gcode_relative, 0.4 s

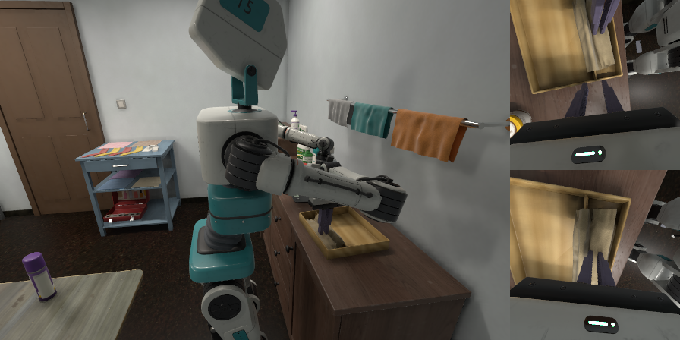R 367 32 32, 0 7 -100, -100 -5 0, 11. L 406 188 76, -19 -28 -94, -98 0 19, 34. Base. Camera -10 -725 588, 14 93 -35, 99 -15 -2

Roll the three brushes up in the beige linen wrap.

T1 G91 G1 X3.1 Y-3.4 Z14.7 A1.8 B0.2 C0.0 S17.3
T2 G91 G1 X0.3 Y-2.8 Z-0.1
